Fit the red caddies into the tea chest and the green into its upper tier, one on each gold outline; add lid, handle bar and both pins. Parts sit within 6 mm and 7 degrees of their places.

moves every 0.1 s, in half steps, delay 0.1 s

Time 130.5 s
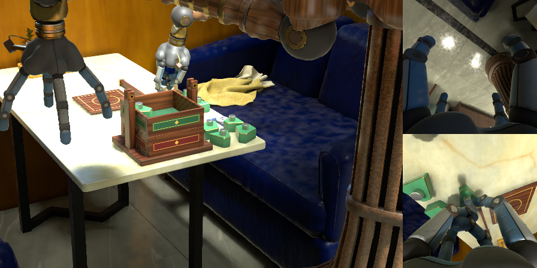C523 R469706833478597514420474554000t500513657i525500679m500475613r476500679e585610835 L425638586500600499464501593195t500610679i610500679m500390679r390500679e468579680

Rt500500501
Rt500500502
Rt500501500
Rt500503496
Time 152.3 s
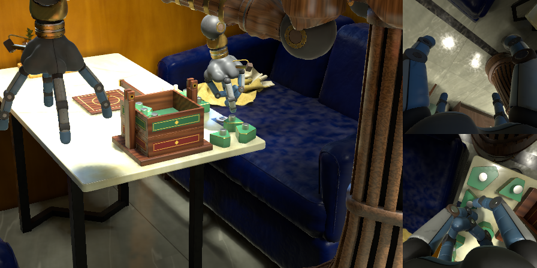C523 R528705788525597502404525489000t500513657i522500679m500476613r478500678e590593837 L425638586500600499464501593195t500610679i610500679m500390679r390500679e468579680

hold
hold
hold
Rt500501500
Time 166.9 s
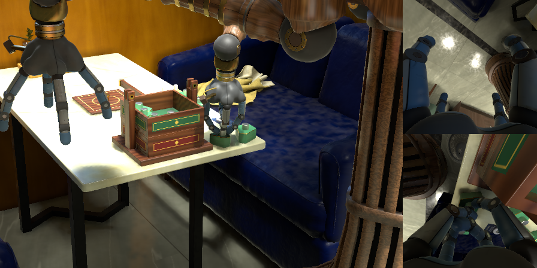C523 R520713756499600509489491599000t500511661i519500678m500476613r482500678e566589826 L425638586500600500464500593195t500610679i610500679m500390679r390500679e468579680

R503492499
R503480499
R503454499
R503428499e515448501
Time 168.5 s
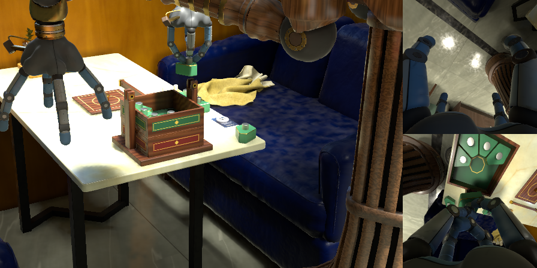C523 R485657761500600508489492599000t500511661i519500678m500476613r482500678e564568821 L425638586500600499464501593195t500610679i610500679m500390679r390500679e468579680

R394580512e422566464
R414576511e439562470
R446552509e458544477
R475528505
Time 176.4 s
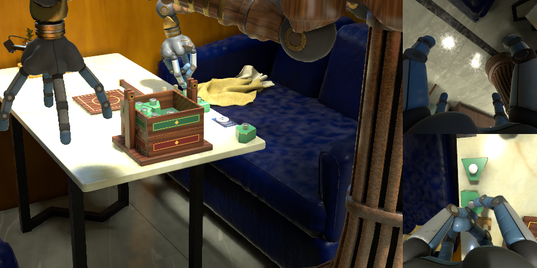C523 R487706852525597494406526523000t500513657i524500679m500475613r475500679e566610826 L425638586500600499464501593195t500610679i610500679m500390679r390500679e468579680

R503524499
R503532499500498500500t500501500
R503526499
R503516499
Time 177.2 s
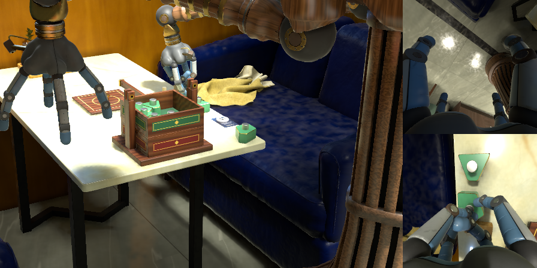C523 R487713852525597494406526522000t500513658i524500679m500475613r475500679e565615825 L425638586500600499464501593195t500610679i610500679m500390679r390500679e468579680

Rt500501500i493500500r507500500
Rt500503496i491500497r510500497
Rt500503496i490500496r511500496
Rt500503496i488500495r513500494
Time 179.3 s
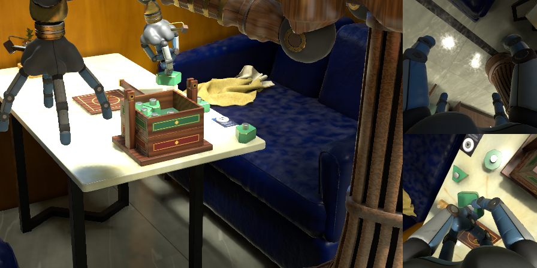C523 R470680819524597511411526462000t500512658i518500678m500475613r482500678e557592821 L425638586500600499464501593195t500610679i610500679m500390679r390500679e468579680

R499458381498440499500e478468478
R508482381498440499500e478482480
R517494379498440499500e481494484
R527498382498442499500e481496484
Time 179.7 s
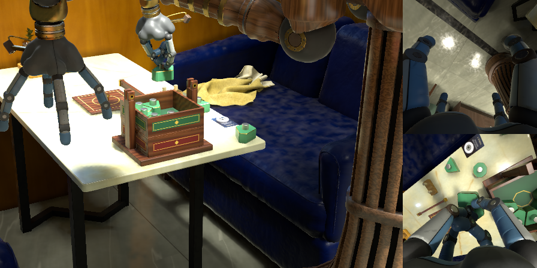C523 R469670789515596522443526423000t500513657i518500678m500475613r482500678e552583816 L425638586500600500464501593195t500610679i610500679m500390679r390500679e468579680

R532504395498450499500e483498485
R531508415498458499500e486504488
R524514447498474499500e488510492
R513516473498488499500
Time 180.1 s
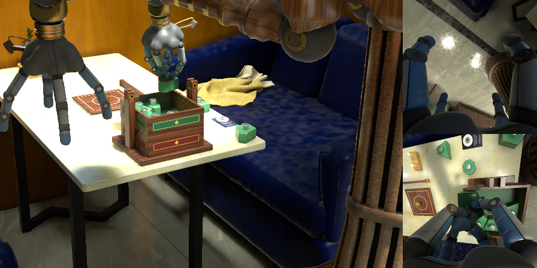C523 R475672767506596526474527407000t500513657i518500678m500475613r482500678e549582814 L425638586500600500464500593195t500610679i610500679m500390679r390500679e468579680

R506510492
hold
R502500501498500499500
R503498499
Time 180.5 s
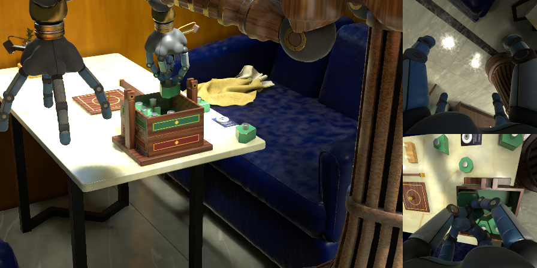C523 R475674766506596526478526406000t500512658i518500678m500475613r482500678e549583813 L425638586500600500464500593195t500610679i610500679m500390679r390500679e468579680

hold
R504502500500504500500
R506508501500506500500
R504522500500504500500
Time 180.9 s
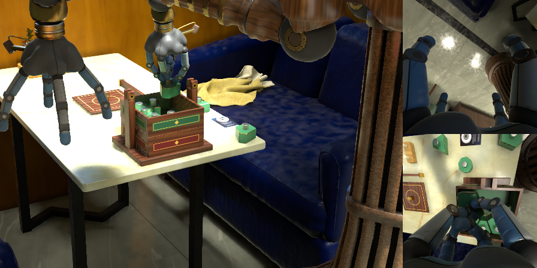C523 R476674765507597525477526406000t500513658i518500678m500475613r482500678e549583813 L425638586500600500464500593195t500610679i610500679m500390679r390500679e468579680

R502536501
R502546501
R502548501e491528496
R500542509e495520497
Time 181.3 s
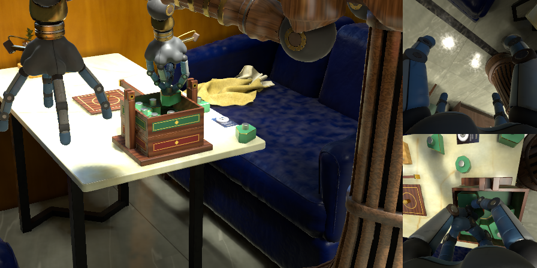C523 R476683765508597525475526407000t500513657i518500678m500475613r482500678e548590813 L425638586500600500464500593195t500610679i610500679m500390679r390500679e468579680

R497534514
R499524515
R499514511
R502504505
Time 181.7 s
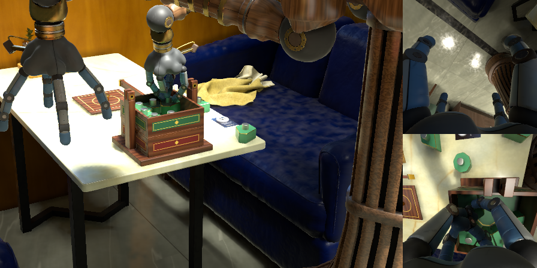C523 R475691768508596525475526407000t500513657i518500678m500475613r482500678e548593813 L425638586500600500464500593195t500610679i610500679m500390679r390500679e468579680

R504500502
R502498501501500503500
hold
hold
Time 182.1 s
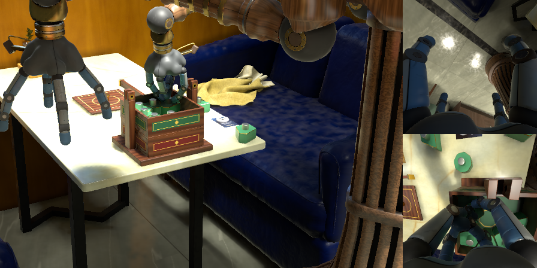C523 R475691768507596525475526407000t500512658i518499678m500475613r482500678e548593814 L425638586500600500464500593195t500610679i610500679m500390679r390500679e468579680

hold
hold
R504498502
R504500502
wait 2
Rt500501500i503500500r497500500
Ri506500500r494500500
Rt500500501i507500500r493500500
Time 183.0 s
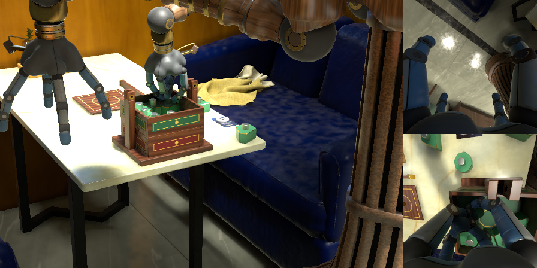C523 R475691769507596525475526407000t500513658i520500678m500475613r480500678e548593814 L425638586500600500464500593195t500610679i610500679m500390679r390500679e468579680

Rt500500501
Rt500500502i501500501r499500501
Rt500501500i499499501r501499501
Rt500503496i494499500r506499500
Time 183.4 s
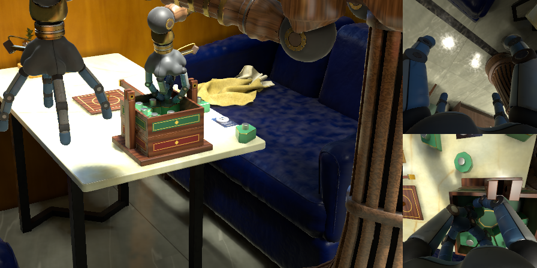C523 R475691769507596526475526407000t500511661i523500678m500476613r477501678e548593814 L425638586500600500464500593195t500610679i610500679m500390679r390500679e468579680

Rt500503497r507498500
Rt500503496i498500500r502500500
Ri501501501r499500500
Ri503501500r497501499
Ri504501499r495501499
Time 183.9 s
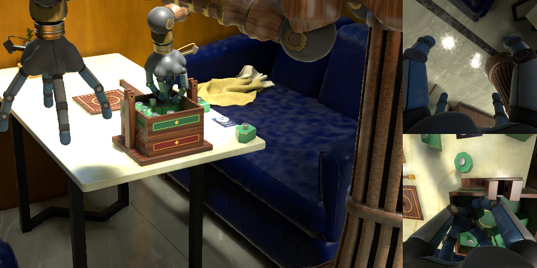C523 R475691769507596526475526407000t500513657i521500679m500476613r479500679e548593814 L425638586500600500464500593195t500610679i610500679m500390679r390500679e468579680

R502498501i502500500r497501500
R502492501r499500500
R502480501t500501500i499499501r500499502
R504456502r501499501
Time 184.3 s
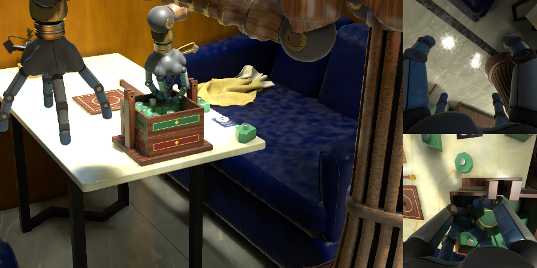C523 R475689769506596526475526407000t500513657i523500679m500475613r477501679e548592814 L425638586500600500464500593195t500610679i610500679m500390679r390500679e468579680

R505430503t500500501i499500500e504464500
R520410510501500498500e520448510
R536402522t500500501e532440516
R565420539504500497500t500500502
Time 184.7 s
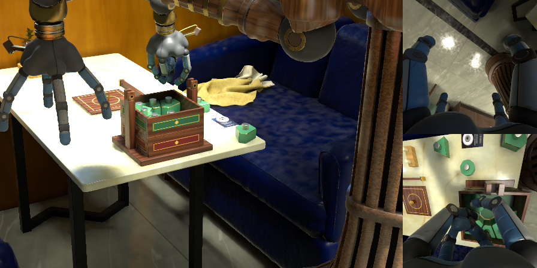C523 R477674770506596526475527407000t500512659i522500679m500475613r478500679e551584816 L425638586500600500464500593195t500610679i610500679m500390679r390500679e468579680

R591452550506500496500t500501500
R607500546508500497500t500503496e569482541
R613546534509498495500t500503497e556504535
R615580515509498495500t500503496e541528529
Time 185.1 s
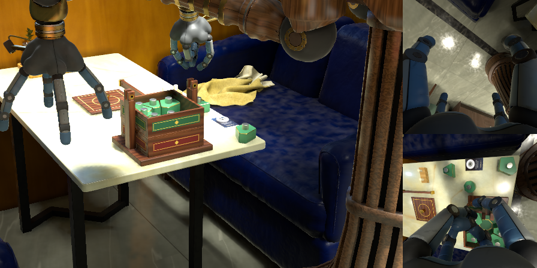C523 R498668780507595531476532408000t500512660i522500679m500476613r478500679e567575824 L425638586500600500464500593195t500610679i610500679m500390679r390500679e468579680

R615600497509500495500t500503497e524546523
R614608478509500495500t500502497e503558513
R613606462508498497500e487566503
R599594453506498496500e474570494
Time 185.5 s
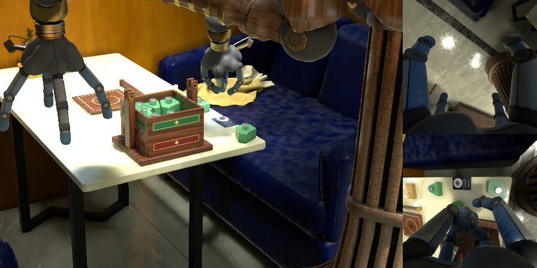C523 R523691778509592537478539411000t500513657i522500679m500475613r478500679e573583829 L425638586500600500464500593195t500610679i610500679m500390679r390500679e468579680

R582576451504500496500e468568488
R553548466504500497500t500501500e474544489
R527524482
R511508492t500501501
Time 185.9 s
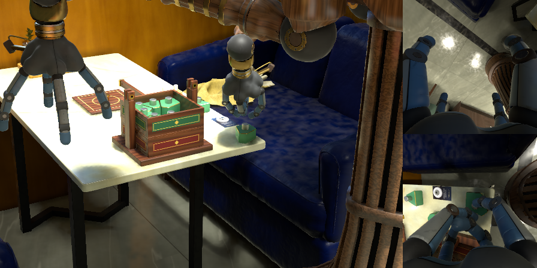C523 R538705770510591541479542412000t500513657i522500679m500475613r478500679e567596828 L425638586500600500464501593195t500610679i610500679m500390679r390500679e468579680

Rt500500501
Rt500500501
Rt500500502
Rt500501500i503500500r497500500
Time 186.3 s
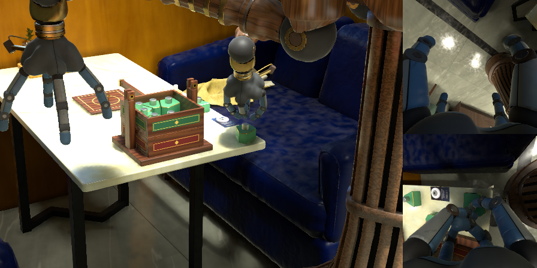C523 R539706769510591541479542412000t500511661i522500679m500475613r478500679e567598827 L425638586500600500464500593195t500610679i610500679m500390679r390500679e468579680

Rt500503496
Rt500503497r498500500
Rt500503496
Rt500503497
Rt500502497
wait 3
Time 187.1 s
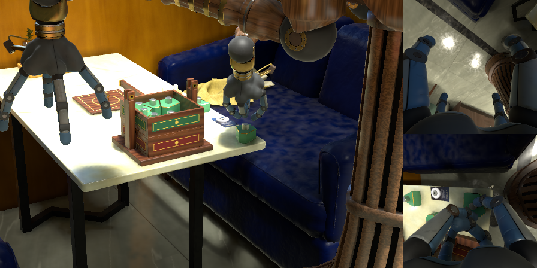C523 R539706769510591541479542412000t500513657i525500679m500475613r475500679e567598827 L425638586500600500464500593195t500610679i610500679m500390679r390500679e468579680

hold
R503506499t500501500
R503514499t500501501
R503524499t500500501
R502532501502500501500t500500501
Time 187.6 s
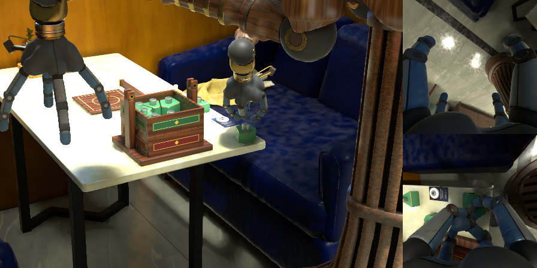C523 R539709769511591541479542412000t500513659i525500679m500475613r475500679e566600827 L425638586500600500464500593195t500610679i610500679m500390679r390500679e468579680

R500528500t500500502
R503516499t500501500
R503506499t500503496
Rt500503497
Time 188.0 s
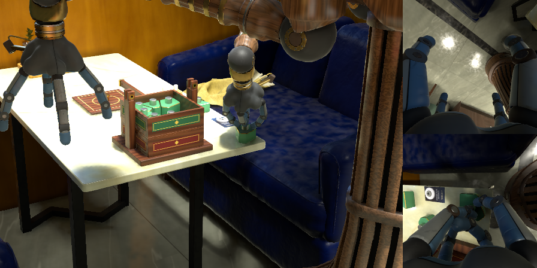C523 R539713769510590541479543412000t500511660i525500679m500476613r475500679e565604826 L425638586500600500464501593195t500610679i610500679m500390679r390500679e468579680

Rt500503497
Rt500503496
Rt500502497i493500500r507500500
Ri490500497r510500497
Rt500501499i489500496r511500496
Ri487500494r513500494
